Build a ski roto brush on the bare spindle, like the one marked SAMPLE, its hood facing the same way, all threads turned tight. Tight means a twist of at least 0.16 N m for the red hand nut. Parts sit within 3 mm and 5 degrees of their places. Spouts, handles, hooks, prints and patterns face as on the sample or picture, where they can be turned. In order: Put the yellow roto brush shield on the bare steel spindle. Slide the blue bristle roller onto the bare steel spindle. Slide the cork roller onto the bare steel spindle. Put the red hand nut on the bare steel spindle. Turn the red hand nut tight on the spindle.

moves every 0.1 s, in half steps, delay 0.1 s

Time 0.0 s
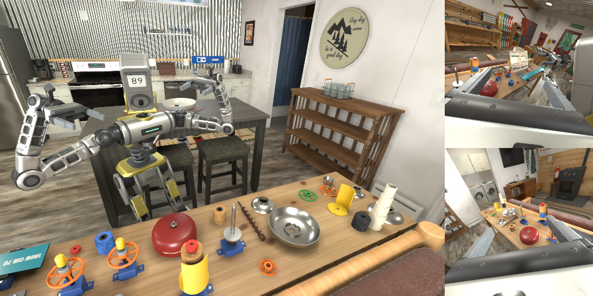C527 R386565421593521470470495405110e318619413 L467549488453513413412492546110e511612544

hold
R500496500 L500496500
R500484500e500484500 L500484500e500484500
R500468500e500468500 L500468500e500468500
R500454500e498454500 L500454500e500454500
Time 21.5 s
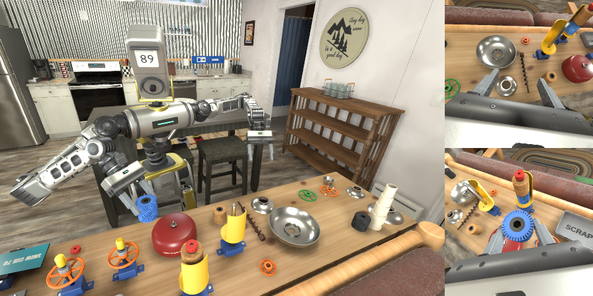C527 R451609366562571466452500412057e352608381 L545613444505571430400500493081e535576553

R597486535500530500500 L507500509
R590484540500530500500e646478468
R581482545500532500500e630444472
R573482545500536498500e621430481
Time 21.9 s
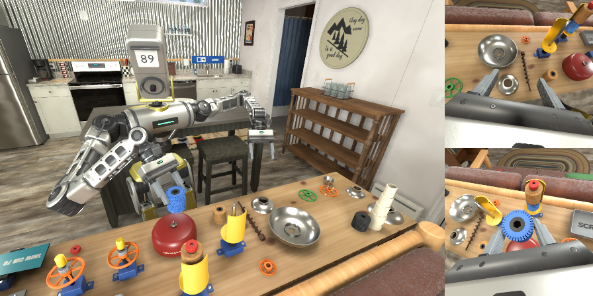C527 R470606374553571453434500425057e386610373 L547613446504571429400500494081e533573556

R566484540500536498500e615430497
R561486529500532500500e600436507
R558486519500526500500e583438513
R551490510500522500500e563442513
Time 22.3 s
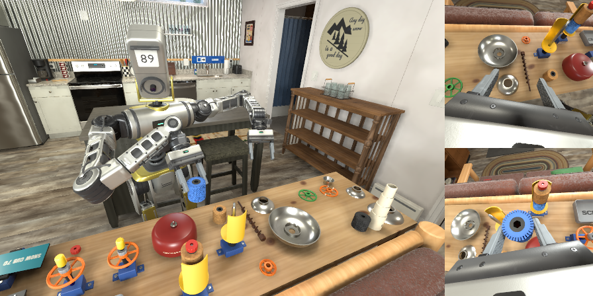C527 R485603381539571441417500444057e410595371 L547613446504571429400500494081e533573556

R536494504500514498500e539458510
R522496502500508498500e518478504
Re508492503
hold
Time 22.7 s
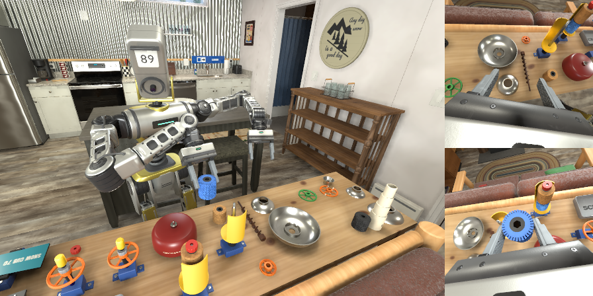C527 R492601382534571438412500453057e420586374 L547613445504571429400500494081e533573556

R500500500
hold
hold
R510500499
R523500497e510486503
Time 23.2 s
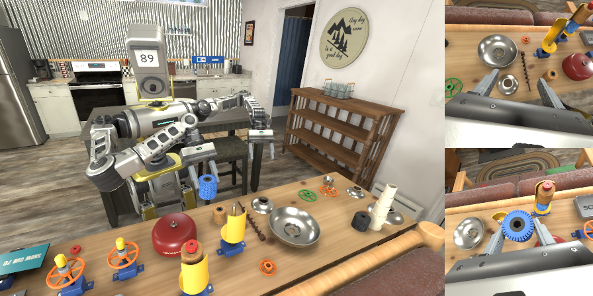C527 R492601382534571438412500452057e420586374 L547613445504571429400500494081e533573556

R543500493e521464508
R561500491500498500500e529452511
R574502490e536446520
R574502490e539462525
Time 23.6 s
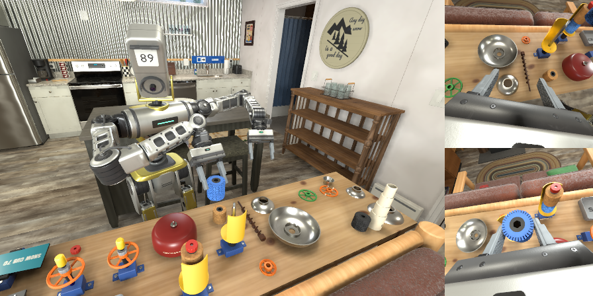C527 R500602381534571438412500452057e424580376 L547613445504571429400500494081e533572556

R557506492e534488522
R539516496e522506515
R520526498e511512507
R508528499
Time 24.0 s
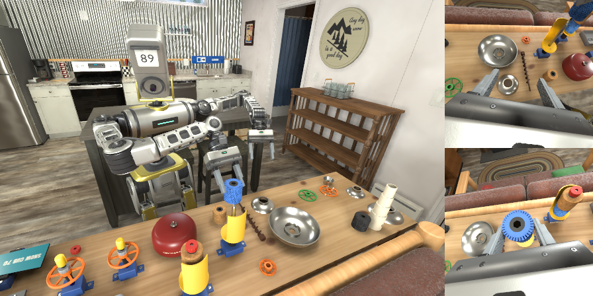C527 R513604379534571438412500452057e431576380 L547613446504571429400500494081e533572556

R502530500
R500530500
R498532500
R500532500
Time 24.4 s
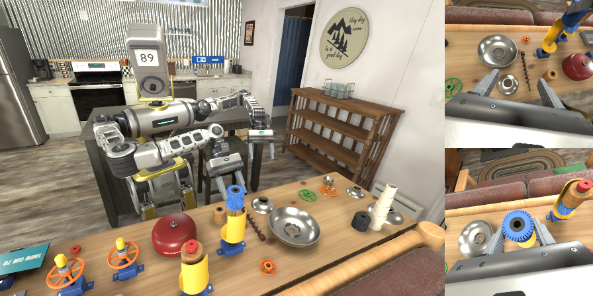C527 R514610379534571438412500452057e431579380 L547613445504571429400500494081e533572556

R500540500
R500552498
R500564498
R500572498
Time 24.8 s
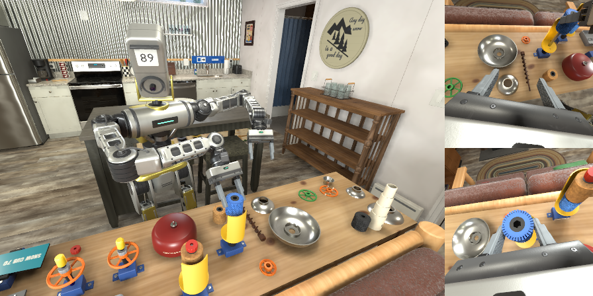C527 R514619379534571438412500452057e431583380 L547613446504571429400500494081e533572556

R500574498
R502570498
R502556498
R502540498
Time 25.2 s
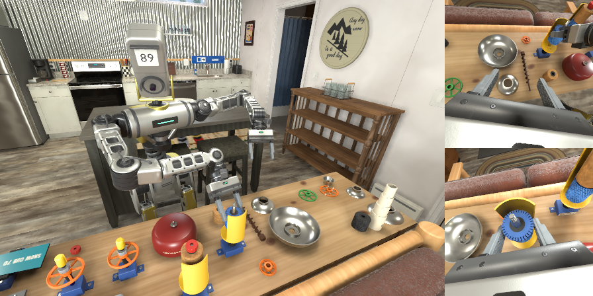C527 R514634379534571438412500452057e431591381 L547613446504571429400500494081e533572556

R502528498
R502518498
hold
hold
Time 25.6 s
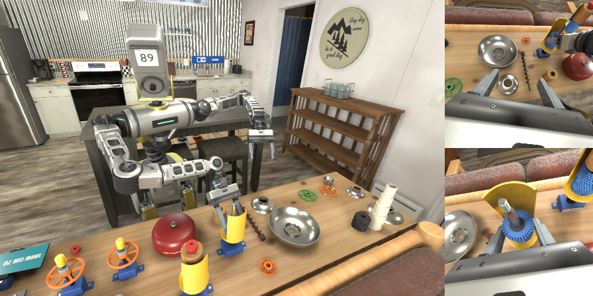C527 R514641379534571438412500452057e430595382 L546613446504571429400500494081e533572556

hold
R502500498500500500519
hold
hold
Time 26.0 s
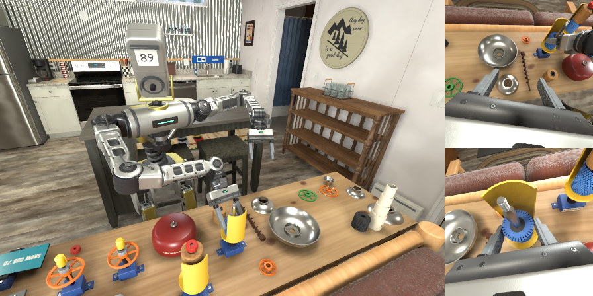C527 R514641379534570438412500452075e431595382 L547613446504571429400500494081e533572556

R500500502
R497498508 L496502498500502500500
R492494513 L491508495
R485488528 L479516488500506500500
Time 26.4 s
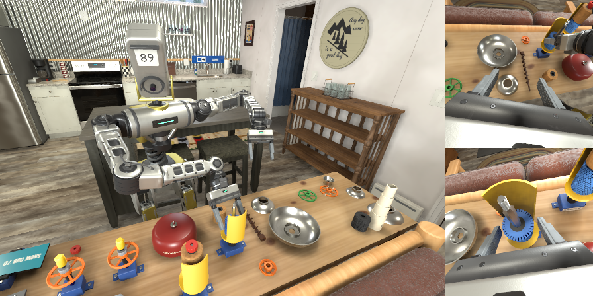C527 R514641380534570438412500452076e431595382 L546613445504571429400500495081e533572555

R475478545e502484496 L464528480500510500500
R462476552502498502500e499474492 L449540472500512500500
R446478546501496506500e490464485 L436548465500514500500
R428484528505494511497e474462477 L428552460500516500500
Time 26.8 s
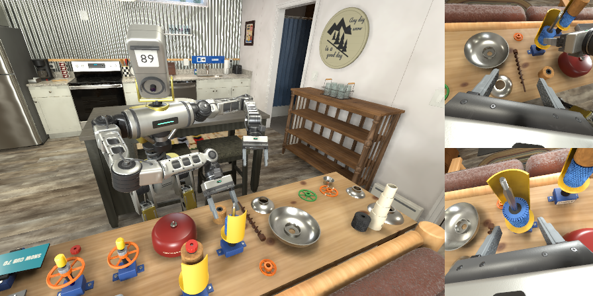C527 R507637389534571439413500451076e430592381 L538620440499571429400500502081e536578552

R413492508506490517500e448472464 L426558457500518500500
R400498493508486521500e426482457 L424558457500518500500
R393500486510482521500e410486458 L424558457500518500500
R389500481511480523495e398482460 L426556459500518500500
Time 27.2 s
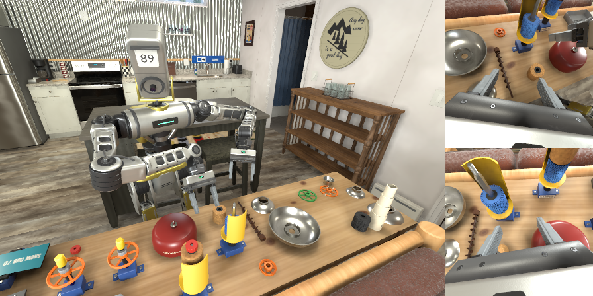C527 R488635391531577445418492443073e420586374 L521632431489571430401500515081e541592542

R388500477511480523500e389480467 L428556460500518500500
R390500474511480523497e380480474 L434552462500516500500
R391502468513478524500e371480485 L443544469500514500500
R394500460513476524500 L458532477500510500500
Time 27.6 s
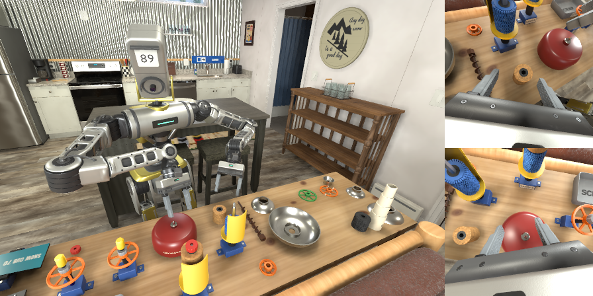C527 R461635384524587457432484429065e390581366 L505645422480571432404500529081e540610527

R396500456514476522500 L471520487500506500500
R398498456512478519496 L485510492
R396500462512480517500
R395500466512480515500
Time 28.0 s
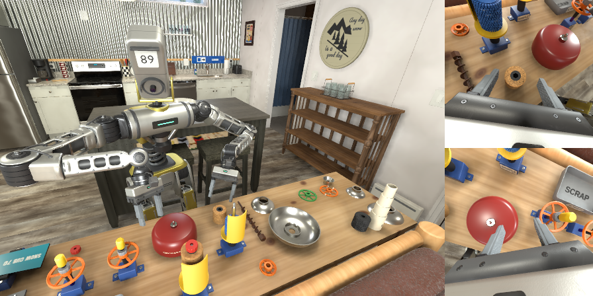C527 R442635376518593468445482418061e368579369 L501648420478571433405500531081e539614524

R393498470513480513500
R390498475511480513496
R390500479511482513500
R389500485511482513500
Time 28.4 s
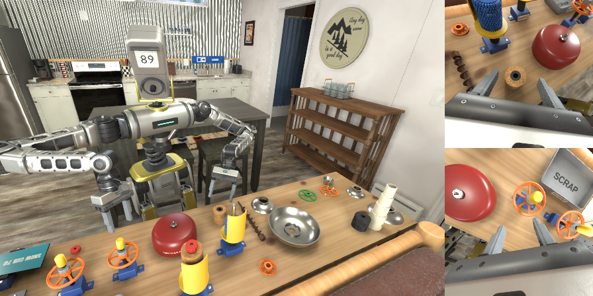C527 R419635370512597479460485410057e342579381 L501648420478571433405500531081e539614524

R388500491513480513500
R388498497513478512496
R387500505513478512500
R394508512513480512500e456506584
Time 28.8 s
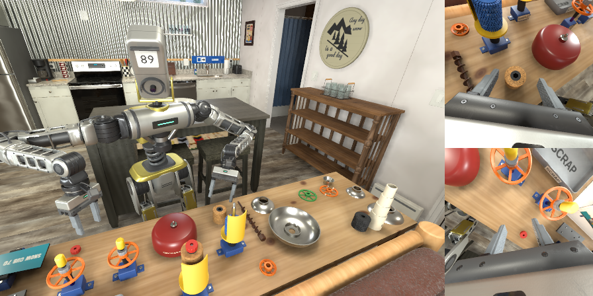C527 R395634369507599489475491404053e326579399 L501648420478571433405500531081e539614524

R405520517513482510500e468510573
R426538518511484507497
R446558518507488505500
R464572514506492505500
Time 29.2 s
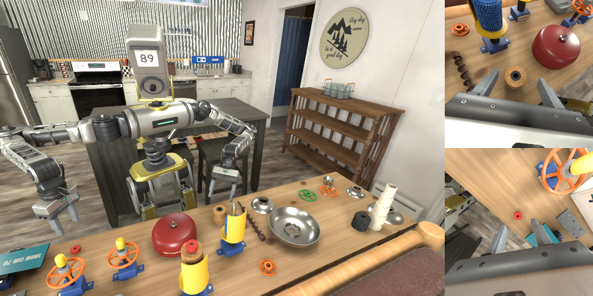C527 R376640372502600498487498401050e318581415 L501648420478571433405500531081e539613524

R483572506
R496560502
R500542500
R500522500
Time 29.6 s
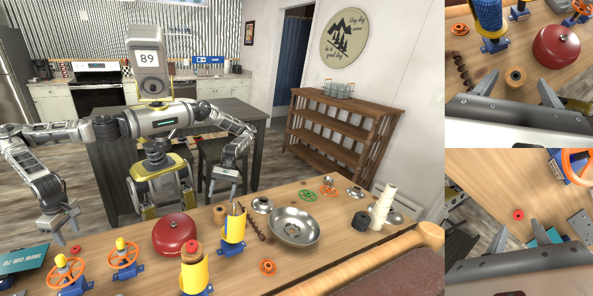C527 R373654374500600500490500401050e317579416 L501648420478571433405500531081e539613524

R500508500500498500500
hold
R500500500500500500500
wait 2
L500508496
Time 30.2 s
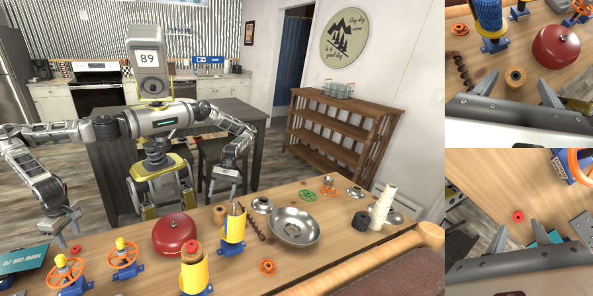C527 R373656374500600500490500400050e318579415 L501648420478571433405500531081e539613524

L501520492
L500538486
L500550482
L498550484
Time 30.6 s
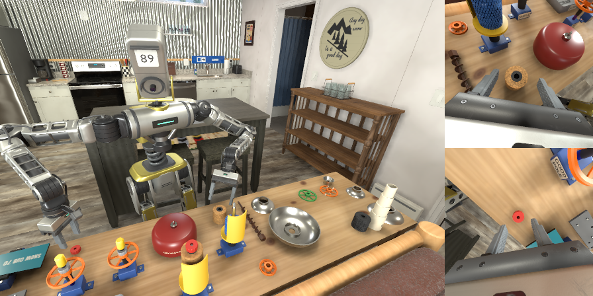C527 R372656374500600500490500400050e318579415 L502652418478571433405500531081e538616523

L499542488500498500500
L499532492
L498524496
L498512498
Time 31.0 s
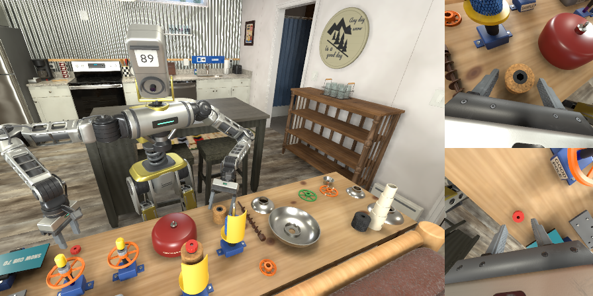C527 R373656374500600500490500400050e318579415 L501661415478571433405500531081e536620521

hold
hold
L500500500500500500460
L500500500500500500460
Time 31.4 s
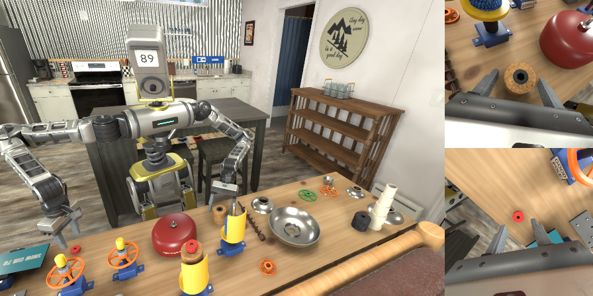C527 R373656374500600500490500400050e318579415 L501663415478571433405500531081e535621520

L500500500500500500460
L500500500500500500460
L500498500500500500490
L500490500500500500490
L500478500500500500490
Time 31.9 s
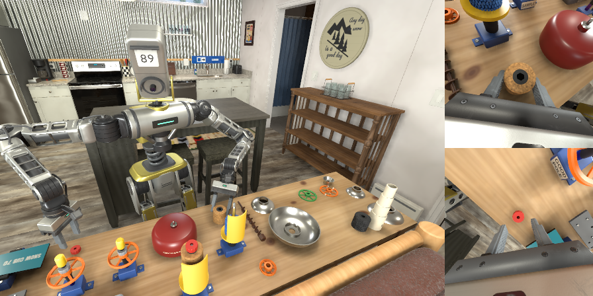C527 R373656374500600500490500400050e318579415 L501663415478571433405500531055e535621520

L502460498
L502440496500498500500
L505418493500492500500
L508406487500488500500
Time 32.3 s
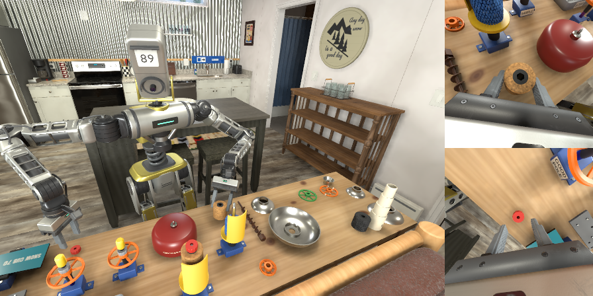C527 R373656374500600500490500400050e318579415 L502652414479571432404500529055e538618519

L510400479500482500500
L513400473500476500500e516480445
L517400472500472500500
L517400472500472500500
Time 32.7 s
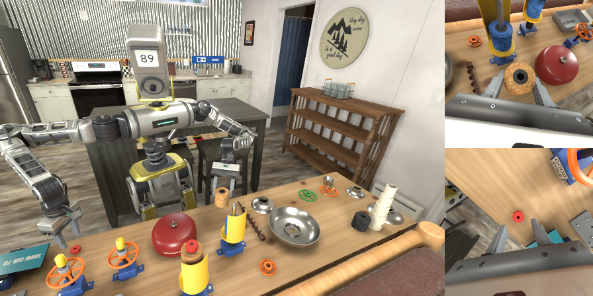C527 R373656374500600500490500400050e318579415 L504634410488571430401500517055e540615511

L517402472500472500500
L517406472500474500500
L515418476500476500500
L510432481500480500500
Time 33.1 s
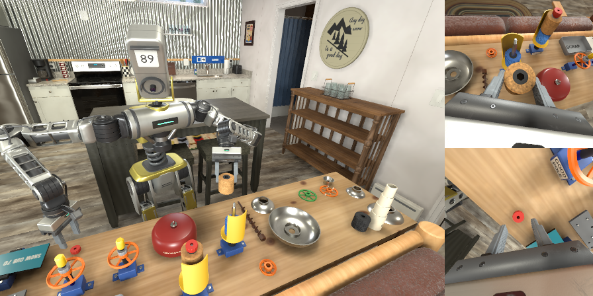C527 R373656374500600500490500400050e318579415 L508613404502571429400500497055e542608496

L508454487498486500500
L505472491498492500500
L502486496
hold
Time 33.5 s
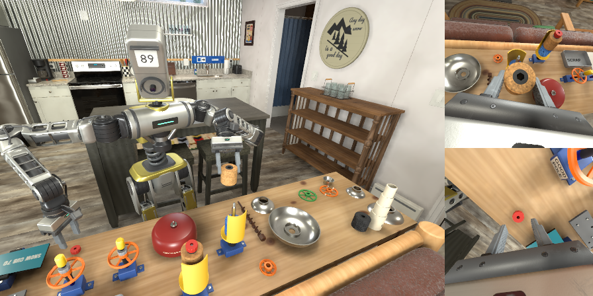C527 R373656374500600500490500400050e318579415 L509602401510571430401500485055e542603487

L500500500
hold
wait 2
R500510500 L501500490
R500520500 L505502476
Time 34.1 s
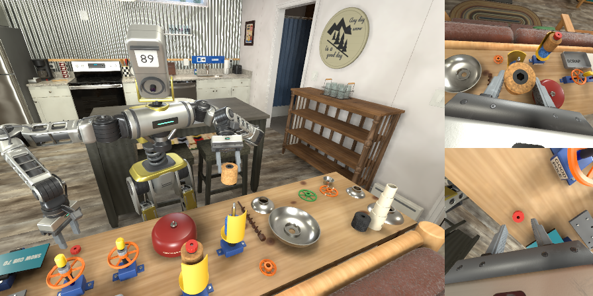C527 R373656374500600500490500400050e318579415 L509601401510570430401500485055e542602486

R500536502 L509502455
R500548502e506504481 L511502437
R500550502e508506479 L512500427500498500500
R500542500e508506481 L512502427e489496471
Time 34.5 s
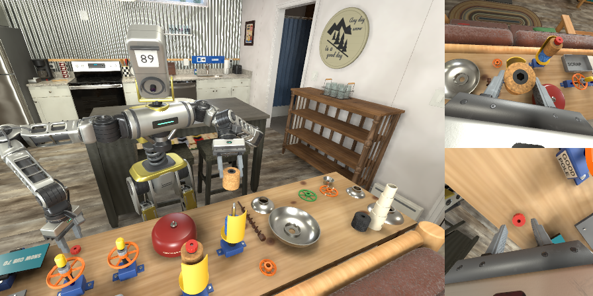C527 R373663374500600500490500400050e319579412 L511602392510571430401500485055e540602481

R500530500 L510508443e485490470
R500522500 L508516463e488502483
R500514500 L502524480
L501528494
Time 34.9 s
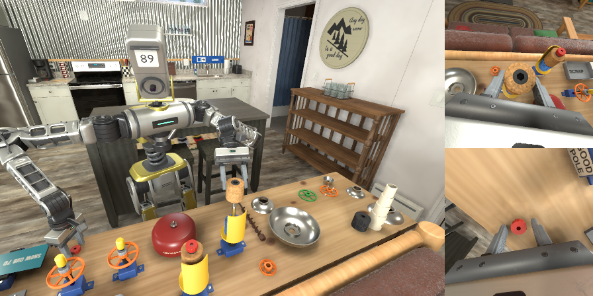C527 R372671374500600500490500400050e320580408 L514604380511571430401500484055e537601474

L500530500
L500532500
L500534500
L500534500
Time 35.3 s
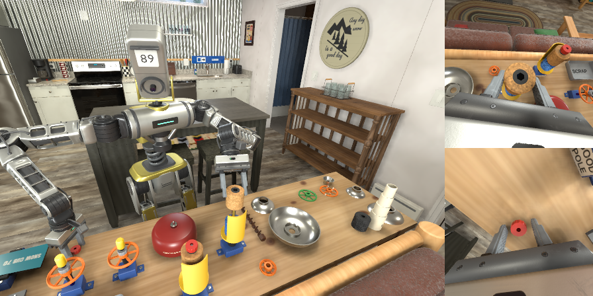C527 R373671374500600500490500400050e321580408 L514611379511571430401500484055e536605476

L500542502
L502552500
L502550500
L500538500
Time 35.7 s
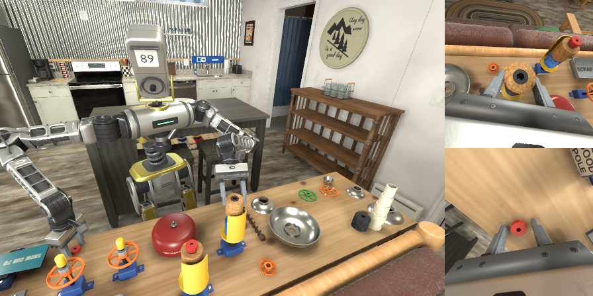C527 R373671374500600500490500400050e320580408 L514619379511571430401500484055e535609478

L500526500
L502518500
L502510500
hold
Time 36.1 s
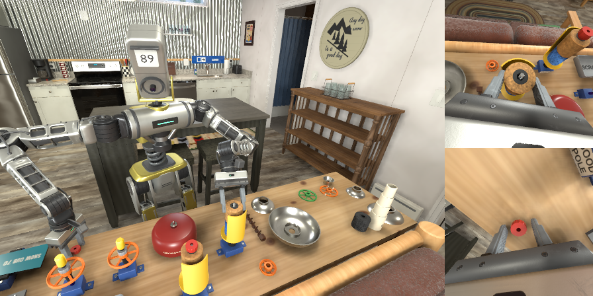C527 R373671374500600500490500400050e320580408 L514626379511571430401500484055e535612480

hold
R500500500500500500460 L500502498500500500521
R500500500500500500460
R500500500500500500460
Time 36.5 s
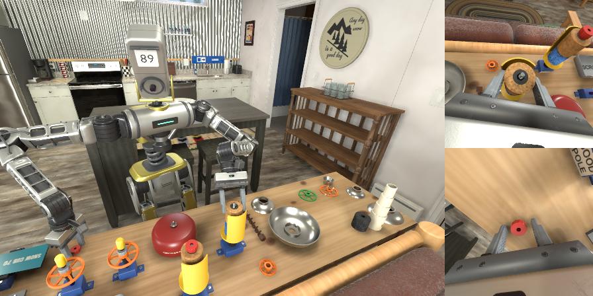C527 R372671374500600500490500400037e320580408 L514626379511570430401500485072e535612480

R500500500500500500490 L500500500
R500498500500500500490 L500498502
R500488500500500500490 L499496510
R502476500 L496490522
R506458501500498500500 L493484543
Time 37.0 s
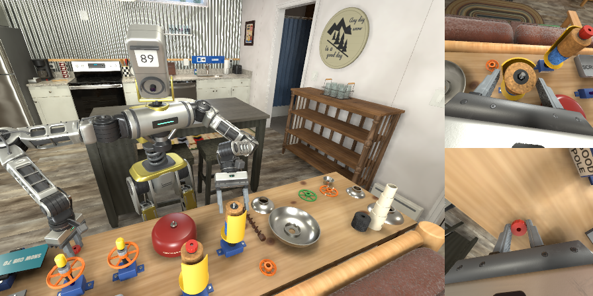C527 R372670374500600500490500400031e320580409 L514626380511571430401500485076e535612480

R512440501500494500500 L493478562
R532430502500486500500 L501474577
R552432502500476500500 L515474584
R568446502500468502500 L536480589502504500500
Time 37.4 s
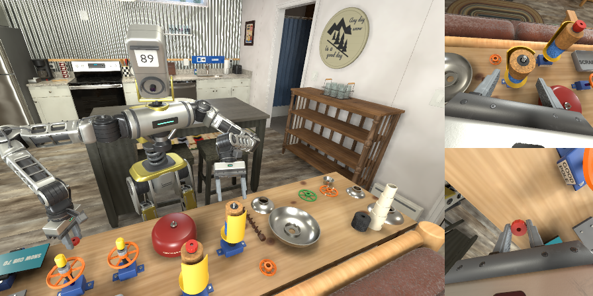C527 R376659374500600500495500400031e319579411 L513621392511570430401500485076e539611489

R578460503500464500500 L552486588502506500500
R582466503502462500500 L560486589500506500500
R582468503502462500500 L563486588500504500503
R582470503500462500500 L565488588500504500500
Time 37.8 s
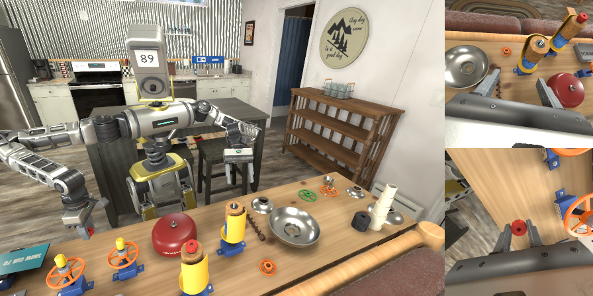C527 R392649375500600500521500402031e325579399 L522618411509570430401500488076e544606511

R582470503500462500500 L565490588500506500500
R582468501500462500500 L562488590502506500500
R580468501500462498500e569488439 L561488585502506500500
R580468503500462498500 L556488575500504500500
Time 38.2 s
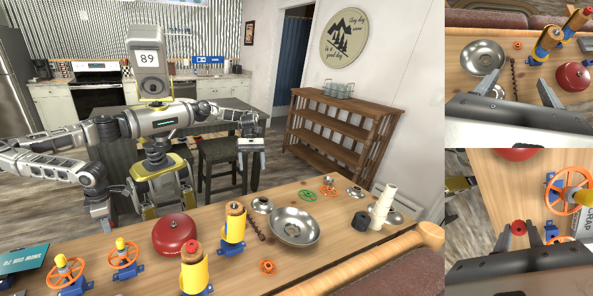C527 R410642376499600500548500412031e339579384 L536615430506571429400500492079e542592539

R580470503500462498500 L547490564500504500500e462412570
R582470503500462500500e580482455 L533494544e480462532
R582468501500462500500 L519496526e479470522
R582466501500462500500 L509496513e489472511
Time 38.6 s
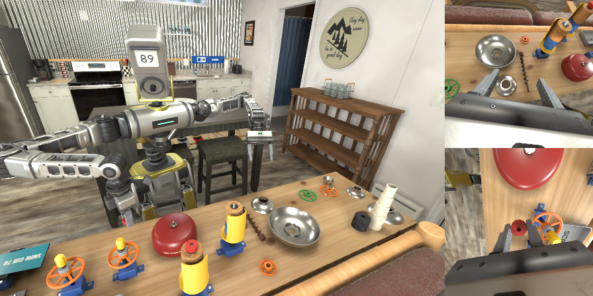C527 R427635376500600500571500429031e355576373 L545613444504571430400500494079e534575554

R580470503500462498500
R582470503500462498500
R582468503500462500500
R582468503498462500500
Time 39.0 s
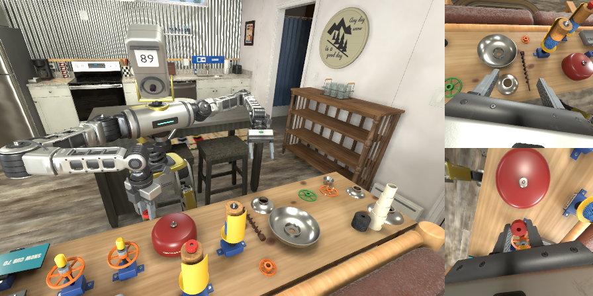C527 R445628377500600500588500452031e373572368 L546612446504571430400500494079e533572556

R580468503498462498500
R580468503500462498500
R580468503500462500500
R582468501500462500500
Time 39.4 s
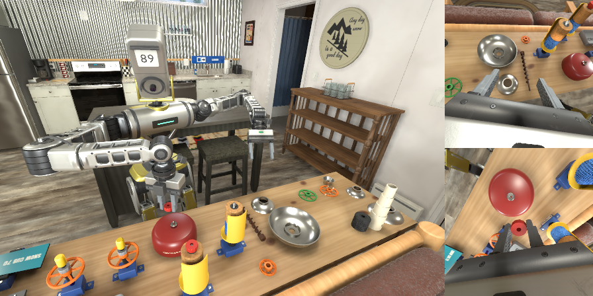C527 R462621378500600500598500479031e391569367 L546612446504571430400500494079e533572556

R582468501500462500500
R582468503500462500500
R580468503498462498500
R580470503498462498500
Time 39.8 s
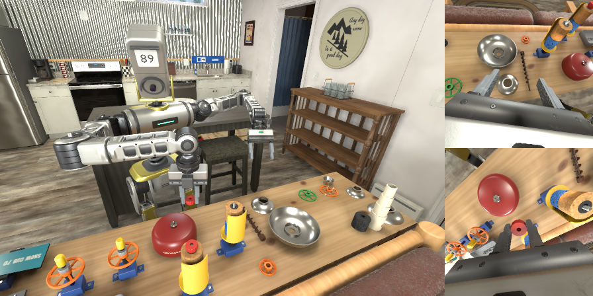C527 R480614378500600501600500508031e409566370 L546613446504571430400500494079e533572556

R580468503500462500500
R582468503500460500500
R582470501498462498500
R576470501498464498500
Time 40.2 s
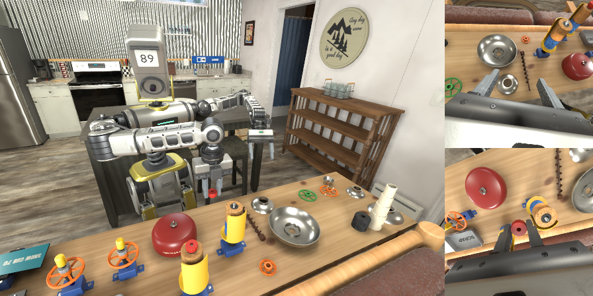C527 R497608379500600501593500536031e426563379 L546613446504571430400500494079e533572556

R568472502498468500500
R550480502500476500500
R530488499500486500500
R515494496498494498500
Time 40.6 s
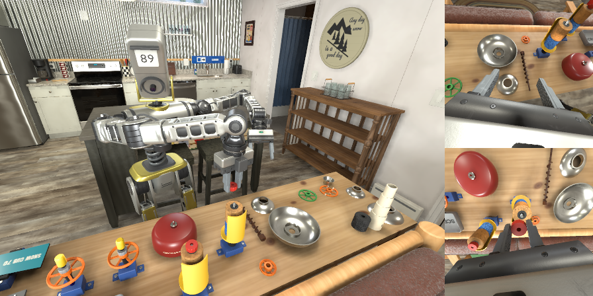C527 R512602380500600501582500557031e442561393 L547613446504571430400500494079e533572556

hold
hold
hold
hold
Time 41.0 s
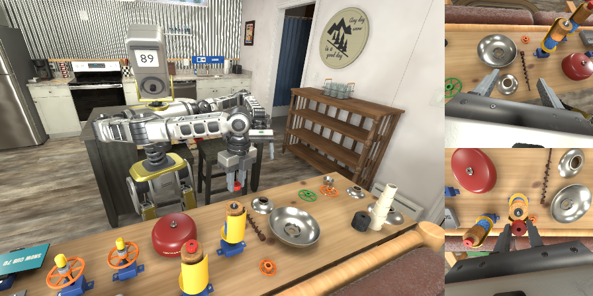C527 R514601380501600500581500559031e444561396 L546613446504571430400500495079e533572556

R500508502
R498520502
R498534500
R498542500
R500546500
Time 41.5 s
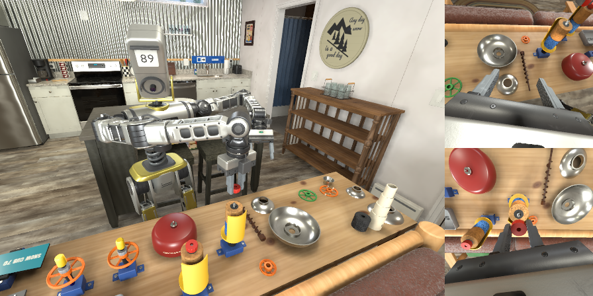C527 R513605380500600500581500559031e443563394 L546613446504571430400500495079e533572556

R500542500
R500534500
R498524500
R500518500
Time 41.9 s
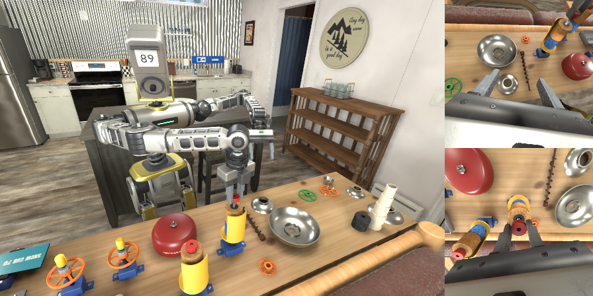C527 R513614380500600500581500559031e442567391 L546613446504571430400500495079e533572556

R500514500
R500514500
R500514500
R500508500
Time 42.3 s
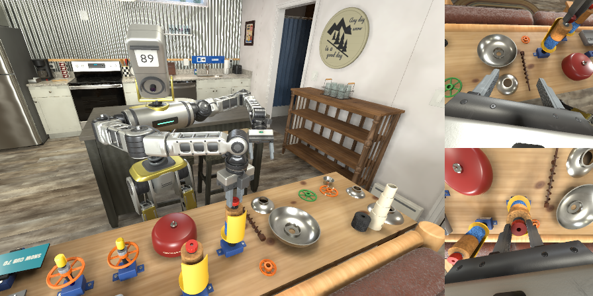C527 R513618380500600500581500559031e442569390 L546613446504571430400500495079e533572556

hold
hold
R500502498500514500500
R500500498500536500500
